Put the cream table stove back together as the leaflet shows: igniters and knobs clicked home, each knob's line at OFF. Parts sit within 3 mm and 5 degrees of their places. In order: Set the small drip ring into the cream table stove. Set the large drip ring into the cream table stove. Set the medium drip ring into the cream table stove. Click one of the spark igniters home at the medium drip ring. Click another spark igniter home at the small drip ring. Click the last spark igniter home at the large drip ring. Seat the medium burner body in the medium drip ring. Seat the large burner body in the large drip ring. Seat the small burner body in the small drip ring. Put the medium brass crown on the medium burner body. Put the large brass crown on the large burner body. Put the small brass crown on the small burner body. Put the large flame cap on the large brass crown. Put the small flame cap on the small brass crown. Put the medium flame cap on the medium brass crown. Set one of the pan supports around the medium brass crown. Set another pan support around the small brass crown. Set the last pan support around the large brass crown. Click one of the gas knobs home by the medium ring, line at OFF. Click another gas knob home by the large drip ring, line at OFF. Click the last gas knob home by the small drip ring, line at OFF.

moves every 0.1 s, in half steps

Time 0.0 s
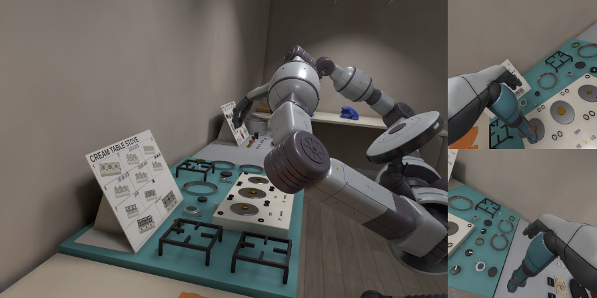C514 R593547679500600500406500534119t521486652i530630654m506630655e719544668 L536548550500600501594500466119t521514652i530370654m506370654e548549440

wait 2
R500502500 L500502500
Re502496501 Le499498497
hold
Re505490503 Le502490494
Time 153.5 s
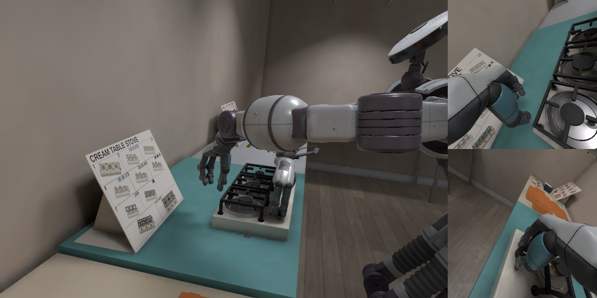C514 R561612521501600499466499406024t521535653i530581655m505579654e594559657 L502595528501600500558500419045t521474653i529409654m506409654e585519417

R500512500
R500512500
R500514500
R500520500t504525492m501494498
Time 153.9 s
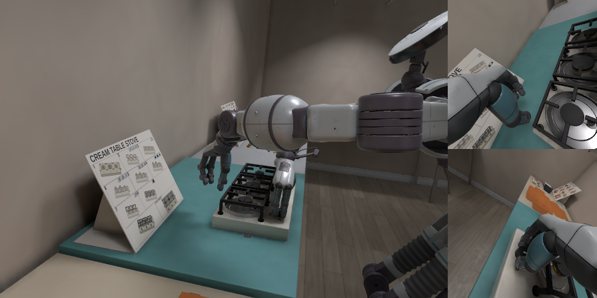C514 R561613521500600499466499406024t521535653i530580655m505579653e594559658 L503595528500600500558500419045t521474653i529409654m506409654e585519417

R500524500
R500526500t503526492
R502528501t503528491i499479493m500493498
R498502499500500500500t503531490i499478493m500492498
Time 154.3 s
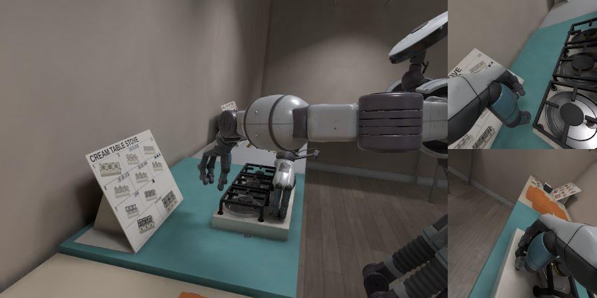C514 R561613521500600498466499406024t521535653i530580655m505579653e594560657 L503595528500600500558500419045t521474653i529409654m506409654e585519418

R500502500501500498500i499477492
Rt504531489
R499504502i499478492m501492497
hold
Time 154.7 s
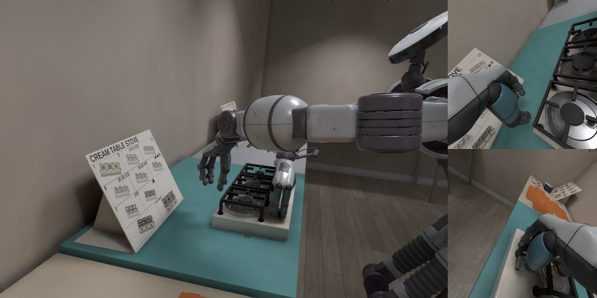C514 R561613521501600499466499406024t521535653i531580655m505578654e594560657 L502595528500600500558500419045t522474653i529409654m506409654e585519417

hold
R500504500
R500498500t503529491i499479493m501493497
R500494500501500498500
Rt503527491i498480493
Rt503526492i498481494m500493498
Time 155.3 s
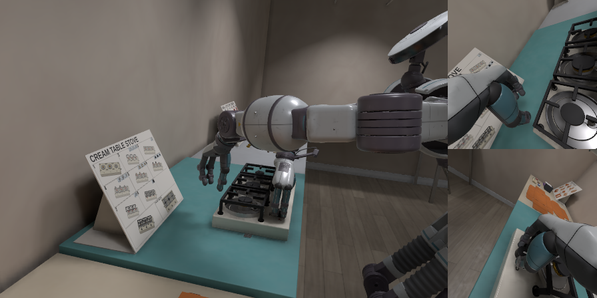C514 R561613521501600499466500406024t521535653i531580655m506579654e594559657 L502596528501600500558500419045t522474653i529409654m506409654e585519417

Rt503525492i498482494m500494498
Rt503525493
Rt503524493i499482494
Rt503523493
Ri499483495
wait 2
R500498500t501511498i500491498m500497499 L500494500
R500500500t500499500i500499500m500499500 L500490500
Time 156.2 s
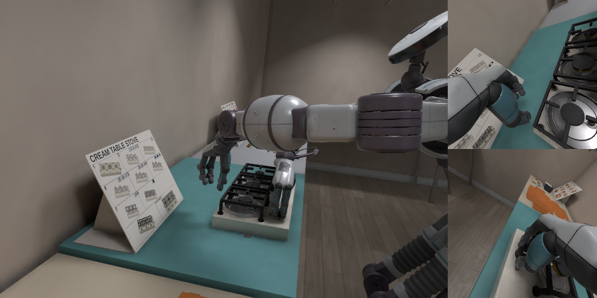C514 R561613521501600499466499406025t521534654i531581656m505579654e594560657 L502595528501600500558500419045t522474653i529409654m506409654e585519417

Ri500501500m500501500 L500490500
R502502501
Rt500500499i500501500m500502500
Rt500499500
R500496500t500495500i500505499m500505500
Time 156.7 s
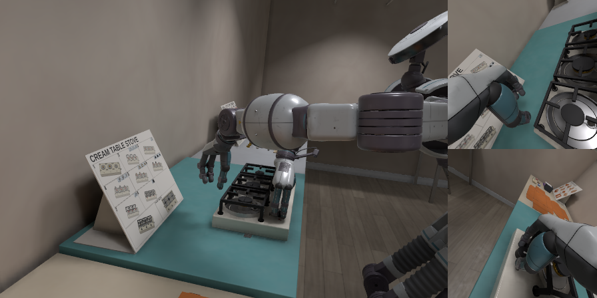C514 R561613521501600499466500406030t521532653i531583656m505581654e594560657 L502594528501600500558500419045t522474653i529409654m506409654e585519417

R500490500t501493500i499509499m501510500 L501500503
R500480500t501495500i499508499 L502500511500496500500
R501468503i499503499m501504500 L507500525500494500500
R503444514i500499500 L513500548500486500500
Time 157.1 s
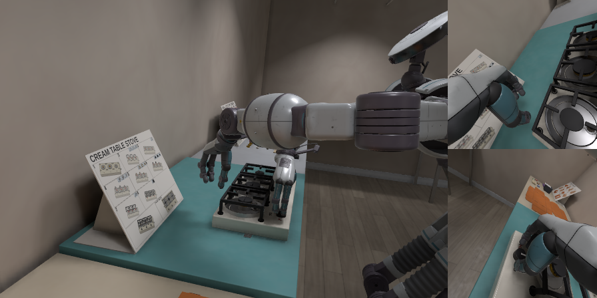C514 R561608521501600499466500406043t521526653i530590654m506590654e593558657 L503594531501600500561500421045t521474653i529409654m506409654e584519418

R507424529t500501500e501452527 L517500570500480500500
R514426561500502500500m500499500e518450556 L524500589500476500500
R523444591500504500500e538460582 L527500599499474502500
R528470619500506500500e563478603 L526502603499472502500
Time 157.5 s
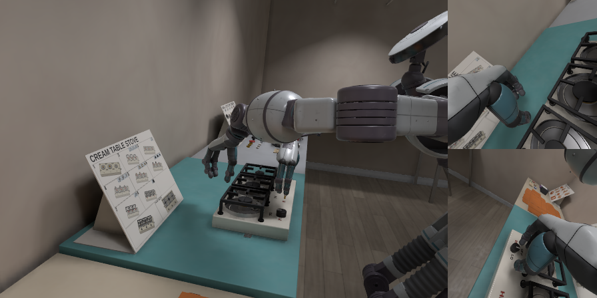C514 R565595535500600499464499407041t521527653i530589655m506589654e597549668 L508594549501600500574499432045t522474653i529409654m506409654e577517427

R532488631501506498500e579486612 L527500606499470502500
R533498636501506498500e593490615 L526500603500470500500
R533502636501506498500e603490612 L526500603500472500500
R533500636501506498500e612486606 L525500602499472502500
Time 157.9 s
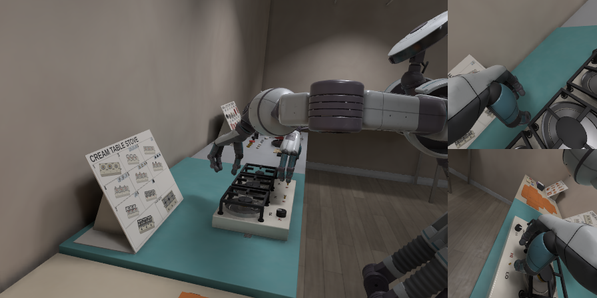C514 R571594562500600499460499408041t521527653i530589655m506589654e615547691 L514594569501600500586499449045t522474653i529409654m506409654e566516442

R534502637501506498500e621484600 L526500603499472502500
R534502637501506498500e627478594 L526500603499472502500
R534504637501506498500 L528502601500472500500
R533500636501504498500 L528500601499472502500e460502618
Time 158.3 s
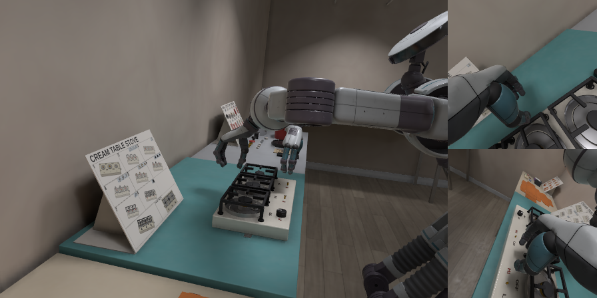C514 R579594589500600499456499410041t521527653i530589655m506589654e641543710 L519594590501600501594499467045t522474653i529409654m506409654e556517463

R533500636501506498500 L526500600499472502500e466498624
R533500636501506498500 L526498603499472502500e472496626
R534502637501506498500 L526500603500470500500e478504631
R533500636501506498500 L526500603499472502500e486500631
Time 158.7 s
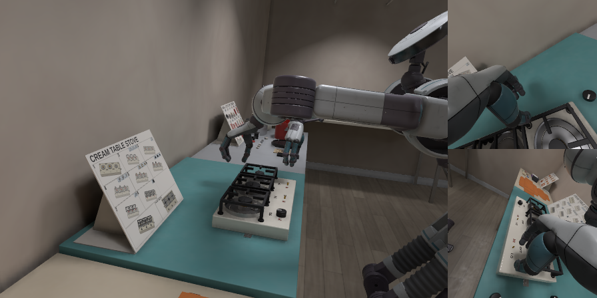C514 R586594617500600500453500412041t521527653i530589655m506589654e670538721 L525594610501600501599499487045t522474653i529409654m506409654e551517488

R533500636501506498500 L528502601497472501500e493504631
R533500636500506500500 L526502603499472502500e500506631
R533500636500506500500 L526508603500472500500e506516633
R533502636501506498500 L525522602499472502500e513524633
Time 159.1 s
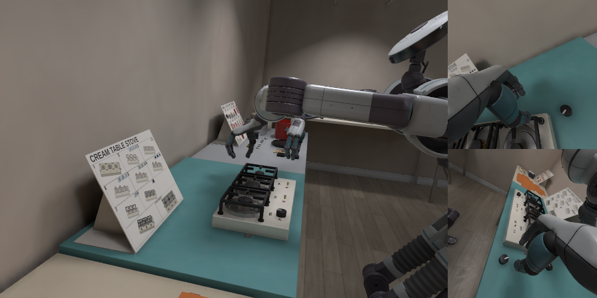C514 R593594644499600499449499414041t521527653i530589655m506589654e697531724 L531596631502600501600498507045t522474653i529409654m506409654e551518515

R533500636501506498500 L526540600499472502500e521538633
R533500636501506498500 L524562592499474502500e527546623
R532502634501506498500 L521580580500478500500e530562605
R530500622 L515582556501484503500e526580571
